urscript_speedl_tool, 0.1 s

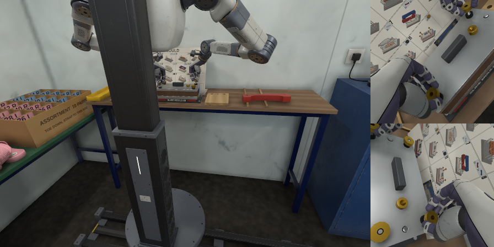R 49 297 1190, 0 100 0, -62 0 78, 19, tips 15 30 124, 22 62 125, 4 65 125, -12 58 121, -28 61 109. L -164 297 1147, 0 100 0, -52 0 -85, 18, tips 15 -30 124, 21 -61 125, 4 -65 125, -13 -59 122, -27 -60 109. Base. Camera 1234, -2 45 89, 100 5 0

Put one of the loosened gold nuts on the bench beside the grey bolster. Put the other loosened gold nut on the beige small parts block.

speedl(in_tool([-0.046, -0.073, -0.039, -0.01, 0.00, 0.35]), a=5) # right
rq_move(246) # right
set_thumb([0.000, -0.020, 0.010]) # right
set_index([0.000, 0.010, 0.000]) # right
set_middle([0.000, 0.000, 0.000]) # right
set_ring([0.000, 0.000, 0.000]) # right
set_little([0.000, 0.000, 0.000]) # right
speedl(in_tool([-0.050, 0.014, -0.045, 0.06, -0.04, -0.09]), a=5) # left
rq_move(246) # left
set_thumb([0.000, 0.000, 0.000]) # left
set_index([0.000, 0.000, 0.000]) # left
set_middle([0.000, 0.000, 0.000]) # left
set_ring([0.000, 0.000, 0.000]) # left
set_little([0.000, 0.000, 0.000]) # left
set_base([0.000, 0.000, 0.00])
